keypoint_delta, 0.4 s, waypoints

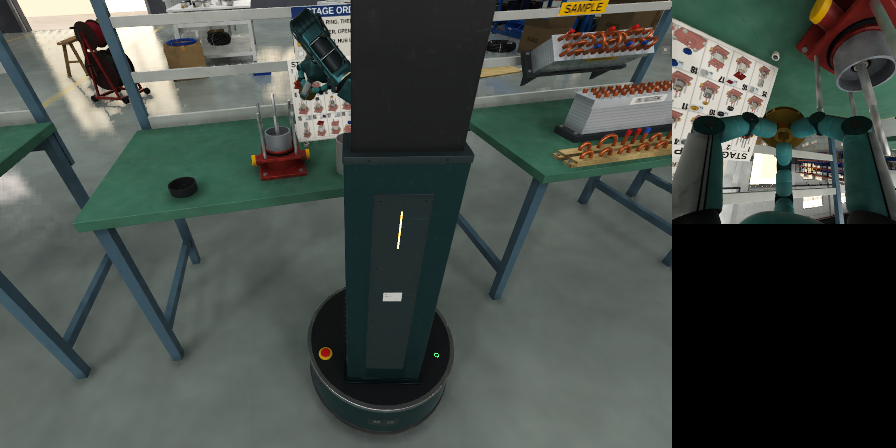R -102 323 1108, -38 78 50, -92 -25 -30, 18, tips 0 -18 135, 15 9 136, -15 8 136. Base. Camera 1328, -2 62 79, 100 3 0

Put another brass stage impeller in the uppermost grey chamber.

R450466489502518467538538457t500506496i490493493m509495494 B500500500
